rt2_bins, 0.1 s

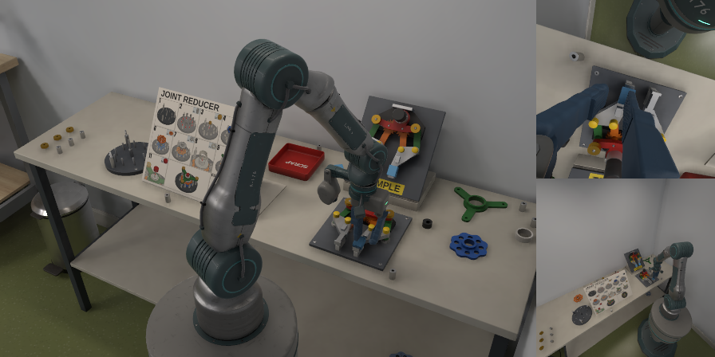R 414 -93 923, -1 0 -100, -19 98 0, 28. Base. Camera -533 -677 1911, 59 56 -59, 66 -75 -5

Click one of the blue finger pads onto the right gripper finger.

0 128 128 127 128 128 128 176 128 128 128
